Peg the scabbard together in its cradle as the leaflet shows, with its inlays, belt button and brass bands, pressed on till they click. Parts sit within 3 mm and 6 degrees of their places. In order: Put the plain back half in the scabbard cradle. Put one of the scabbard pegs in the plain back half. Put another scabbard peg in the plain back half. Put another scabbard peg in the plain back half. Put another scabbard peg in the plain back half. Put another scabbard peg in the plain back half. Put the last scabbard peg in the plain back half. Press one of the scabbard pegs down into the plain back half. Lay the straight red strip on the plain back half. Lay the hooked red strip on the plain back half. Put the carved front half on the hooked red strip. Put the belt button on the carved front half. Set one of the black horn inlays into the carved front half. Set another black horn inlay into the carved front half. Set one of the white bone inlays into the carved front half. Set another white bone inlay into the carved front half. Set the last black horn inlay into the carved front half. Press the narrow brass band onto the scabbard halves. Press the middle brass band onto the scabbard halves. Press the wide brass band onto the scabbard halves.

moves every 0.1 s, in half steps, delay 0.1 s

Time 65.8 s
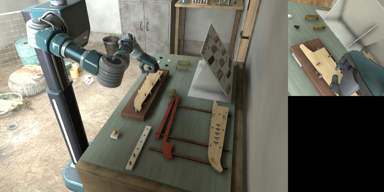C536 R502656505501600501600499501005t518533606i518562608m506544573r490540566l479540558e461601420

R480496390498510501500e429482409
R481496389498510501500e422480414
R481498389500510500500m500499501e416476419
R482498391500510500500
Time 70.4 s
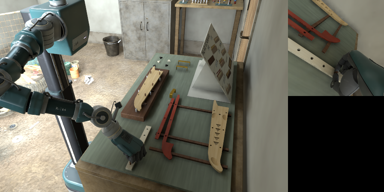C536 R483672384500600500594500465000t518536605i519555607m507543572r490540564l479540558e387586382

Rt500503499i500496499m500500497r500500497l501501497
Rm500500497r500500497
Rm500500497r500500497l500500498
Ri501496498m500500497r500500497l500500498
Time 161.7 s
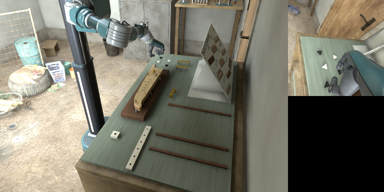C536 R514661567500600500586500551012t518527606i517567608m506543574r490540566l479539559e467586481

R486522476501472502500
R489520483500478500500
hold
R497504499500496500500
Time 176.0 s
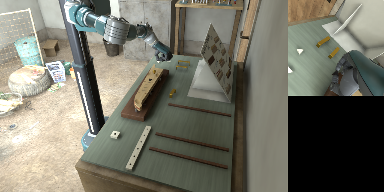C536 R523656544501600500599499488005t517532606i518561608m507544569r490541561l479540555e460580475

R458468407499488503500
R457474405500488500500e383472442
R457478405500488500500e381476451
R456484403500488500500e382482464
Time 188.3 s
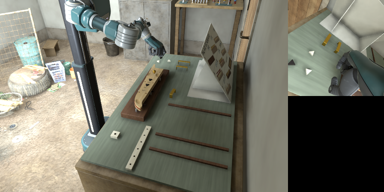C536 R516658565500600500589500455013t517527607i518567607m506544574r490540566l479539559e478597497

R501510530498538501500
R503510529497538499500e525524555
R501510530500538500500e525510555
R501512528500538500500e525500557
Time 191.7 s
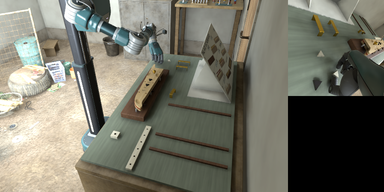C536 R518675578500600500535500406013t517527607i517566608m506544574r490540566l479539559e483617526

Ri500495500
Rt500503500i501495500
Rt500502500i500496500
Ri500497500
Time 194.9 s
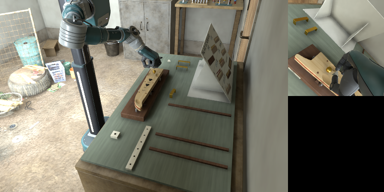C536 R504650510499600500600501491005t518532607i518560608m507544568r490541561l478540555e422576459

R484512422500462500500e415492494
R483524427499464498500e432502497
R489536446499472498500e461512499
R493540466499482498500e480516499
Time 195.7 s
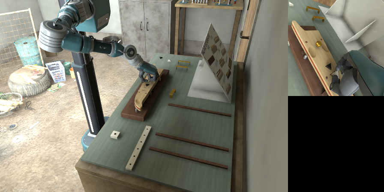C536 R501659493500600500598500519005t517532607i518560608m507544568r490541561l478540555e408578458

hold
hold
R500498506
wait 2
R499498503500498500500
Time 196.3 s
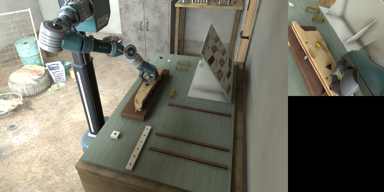C536 R501659493500600500598500518005t517532607i518560608m507544568r490541561l478540555e409578458

hold
R497500503
R494504502500498500500
R493508503500496500500
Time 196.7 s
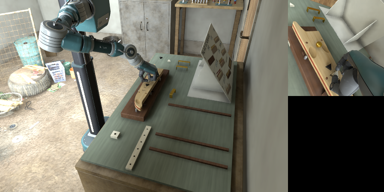C536 R501659493500600500598500520005t517532607i518560608m507544568r490541561l478540555e408578458

R494508502
R496506502
Rt500501500i500499500
Rt500499500i500501500
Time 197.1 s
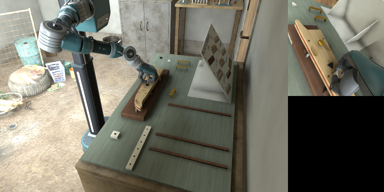C536 R500660493500600500598500521005t517532607i518560608m507544568r490541561l478540555e408578458

Rt500498500
Rt500497500i500502499
Rt500497501i500503500
Rt500497500i500504500
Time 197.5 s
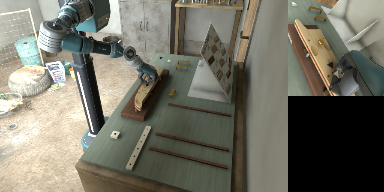C536 R500660493500600500598500521009t517529607i518563608m507544568r490541561l478540555e408578458

Rt500499499m500500503r500500502l500500502
Rt500500499m500500504r500499503
R498498505m500500505r500499504
R500496504r500500502l500500502
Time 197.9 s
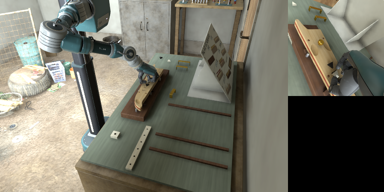C536 R500660493500600500598500521012t518528606i518566608m507543572r490540564l478540557e408578458

R504494505r500500502
R510494504l501500501
R513496505
R513498505r500500501l501499501
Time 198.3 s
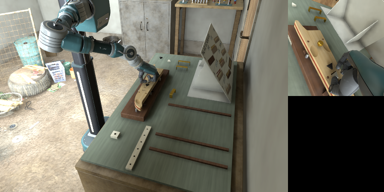C536 R502659493500600500598500521012t518528606i518566608m507544574r490540565l478540559e410578458

hold
R500498504
R494498502
R488496503t500501500
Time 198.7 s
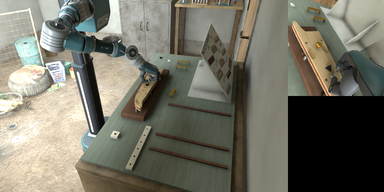C536 R503659493500600500598500521012t518528607i518566608m507544574r490540566l479539560e410578458

Rt500501500
R493498503
hold
hold
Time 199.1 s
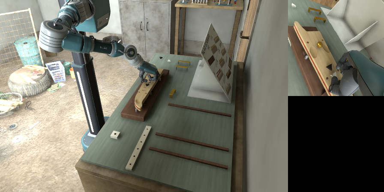C536 R501659493500600500598500521011t518528607i518566608m507544574r490540566l479539560e409578458

R500484506t499498500i499501500
R503468514500504500500
R515460542500512500500t500499500
R525464572498518501500
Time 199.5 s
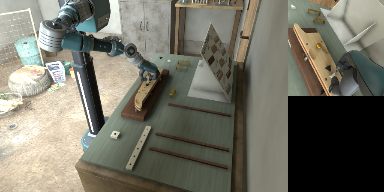C536 R503654496500600500599499517013t517527607i517567608m507544574r490540566l479539560e410577458

R536474593498524501500e584492505
R540484603498528501500
R540492604500530500500
R539498605500530500500
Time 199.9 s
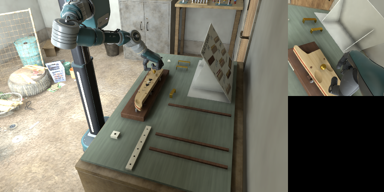C536 R511650516500600500600500499013t517527607i517567608m507544574r490540566l479539560e430577461

R536502604500528500500e628514543
R539506605500528500500
R539508605499530498500
R539510605499530498500e617528580
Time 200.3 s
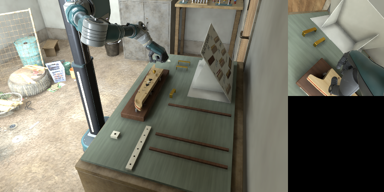C536 R519651538500600500598500478013t517527607i517567608m507544574r490540566l479539560e457581472

R538514603500528500500e608526590
R538518603500528500500e598528598
R537522602498528501500e589532606
R537524602498528501500e575538610
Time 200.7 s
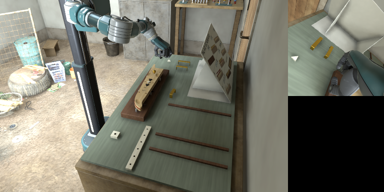C536 R526654556500600500592500461013t517527607i517567608m507544574r490540566l479539560e477587493

R538530599499526498500e562538611
R533538592499524498500
R523542568499518498500
R514538544500512500500
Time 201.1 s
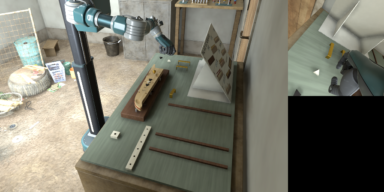C536 R534662577500600499583500444013t517527607i517567608m507544574r490540566l479539560e488595514

R506524519
hold
hold
hold
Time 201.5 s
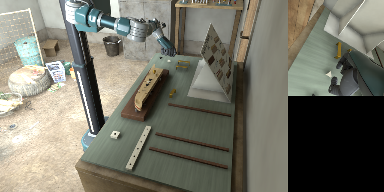C536 R534665579499600500581500442013t517527607i517567608m507544574r490540566l479539560e488598518

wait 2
R498500501
hold
R500500500
hold
R498500501
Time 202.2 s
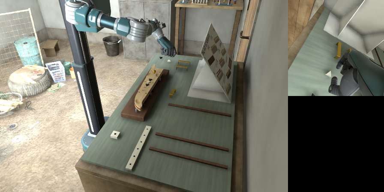C536 R535666579499600500582500442013t517527607i517567608m507544574r490540566l479539560e488598517

hold
R501510502500502500500
R506526500
R507538501501502497500
R504538500501502497500e497518510
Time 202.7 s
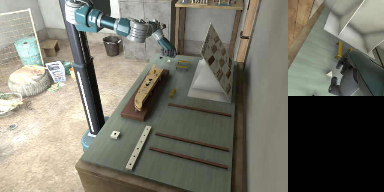C536 R536669578499600500581500441013t517527607i517567608m507544574r490540566l479539560e488600518

R501532502e499510509
R501524502e499510507
R499514503
hold
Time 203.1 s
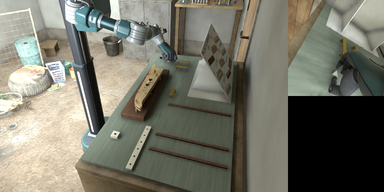C536 R536675578500600500581500441012t517527607i517566607m507544574r490540566l479539560e487602519

Ri500501500
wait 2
Rt500499500i500501501
R499500503t500503500i500498501
Rt500505500i500496501
hold
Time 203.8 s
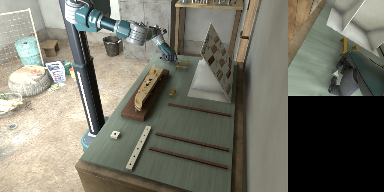C536 R536675578501600500580500441011t517528606i517566607m507544574r490540566l479539560e487603519

R498500505i501495500
Ri501495500
R497500503t500501500
Rt500498499i500499499
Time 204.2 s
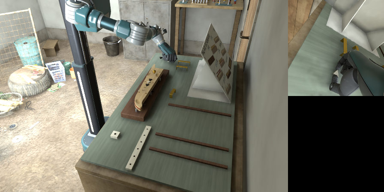C536 R536675579500600500581500441006t517532607i518562608m507544574r490540566l479539560e487603520

Rt500500499i500499499m500500498r500500498l500500498
Rt500502499i500497499m500500497r500500497
Ri500498500m500500497l501500497
Rm500500497r500500497
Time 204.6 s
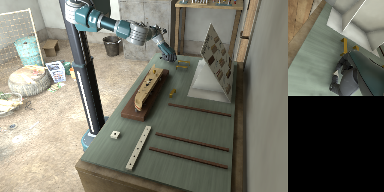C536 R536675579500600500581500441005t517532606i518561608m507544571r490540564l479539557e487603520

Rt501502499r500501498l500501498
Ri501497499m500500498r500501498
R498498501l500501499
R497488499
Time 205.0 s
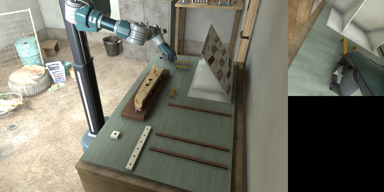C536 R536675579500600500581500441005t518532606i518561608m507544569r490541561l478540555e487603519

R494472491500498500500
R485456467500492500500
R473448440500486500500
R463448416500482500500e466450400
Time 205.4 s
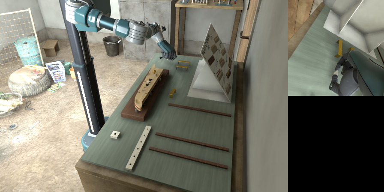C536 R533668572500600500584500445005t518532606i519561608m507544568r490541561l479540555e485598510

R460452406500478500500e452448392
R457460401500476500500e438448391
R457466401501476502500
R457468399501478502500
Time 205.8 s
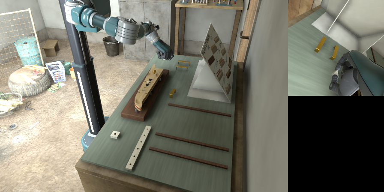C536 R525659552501600501591500459005t518532606i519561608m507544568r490541561l479540555e473587487

R455470400498478501500
R455474400498476501500e388462412
R457476399500476500500e380460422
R457478399500476500500
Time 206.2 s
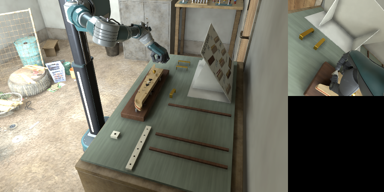C536 R515653527501600500597499477005t518532606i519561608m507544568r490541561l479540555e451580469

R456482397501476502500
R456484397501476502500
R456488397500476500500e362484470
R456494397500476500500e372488483
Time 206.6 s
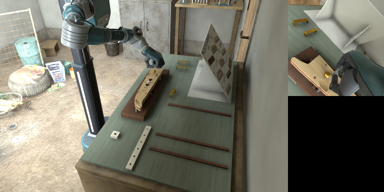C536 R506650505500600500600500494005t518532606i519561608m507544568r490541561l479540555e423576459

R456500397500476500500e383494494
R457514399500476500500
R459524404500476500500
R469536430500482500500
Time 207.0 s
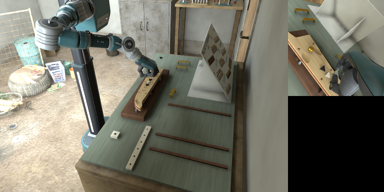C536 R499652487500600501600500509005t518532606i519561608m507544568r490541561l479540555e402576458

R483540459500490500500
R492530486498496501500
hold
hold
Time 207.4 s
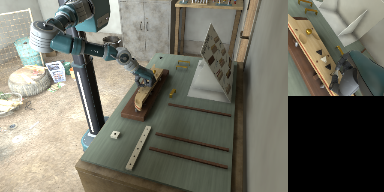C536 R497658481500600501599500513005t518532606i519561608m507544568r490541561l479540555e400578458

hold
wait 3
R500500504
hold
hold
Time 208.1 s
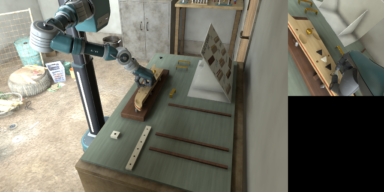C536 R496658481500600500599500513005t518532606i519561608m507544568r490541561l479540555e400578458

R500498504t500501500r500501499
hold
R497502503500498500500
R494506502
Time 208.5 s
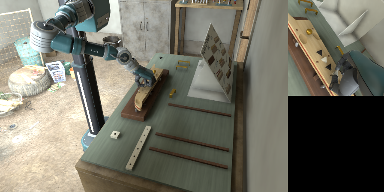C536 R496659481500600501599500514005t518532606i519561608m507544568r490541561l479540555e400578458

R494510500500498500500
R496508502
Rt500501500i500498499
Rt500500499i500499500
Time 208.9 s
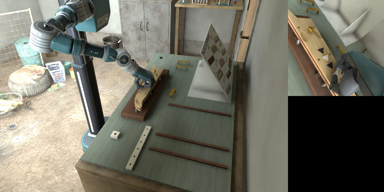C536 R496660481500600501599500515005t518532607i519561608m507544568r490541561l479540555e400578458

Rt500499500i500501500
Rt500498500i500502500
Rt500497501i500503500
Rt500496501i500503500
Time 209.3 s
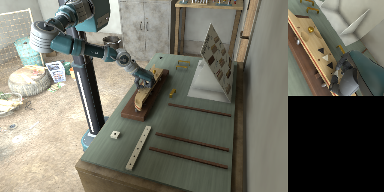C536 R496660481500600501599500515008t518530607i518563608m507544568r490541561l479540555e400578458

Rt500498500i500503500m500500502r500500502l500500501
Rm500500504r500499503l500499502
Rt499501499i499501500m500500504r500498503l500499503
R499496503m500500503r500499503
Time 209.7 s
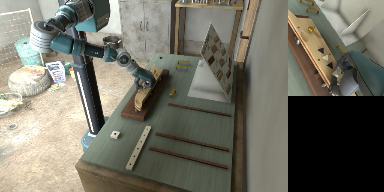C536 R496660481500600501599500515011t518528607i518566608m507543572r490540563l478540557e400578458

R502494504m500500502l500500502
R507492506r500500502
R511494506r500500501l501500501
R515496505
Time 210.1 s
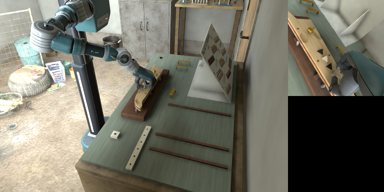C536 R497659481500600501599500515011t517528606i517566608m507543574r490540566l478539559e401578458

R511498506
hold
R498500505
R491498504
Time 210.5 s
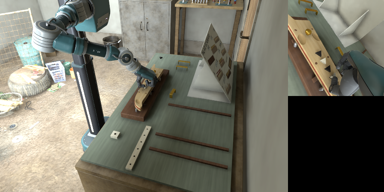C536 R498659481500600501599500515011t517528606i517566608m507543574r490540566l479539559e402577458

R488498503
hold
hold
hold
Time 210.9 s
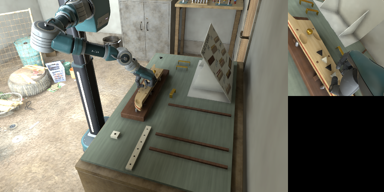C536 R497659481500600501599500515011t517528606i517566608m507543574r490540566l479539559e401578458

R499482509t500498500i500501500
R502466521
R510458552
R517466584
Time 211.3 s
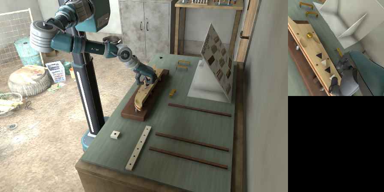C536 R498652488500600501599500515013t517527606i517567608m507543574r490540566l479539559e401577458

R524476607
R525486615
R524492618e588496503
R524496618e599498509
